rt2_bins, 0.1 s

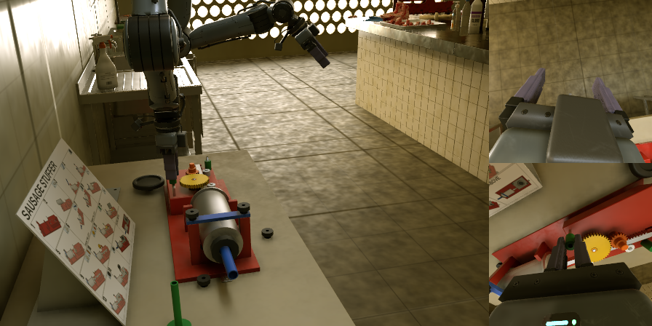R 28 -182 132, 0 0 -100, 0 100 0, 19. L 467 275 347, 64 6 -77, -3 -99 -10, 94. Base. Camera 317 -1406 643, -7 93 -37, 100 6 -4

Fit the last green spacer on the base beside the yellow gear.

0 128 128 127 127 127 128 234 128 128 128 128 128 128 0 128 128 128
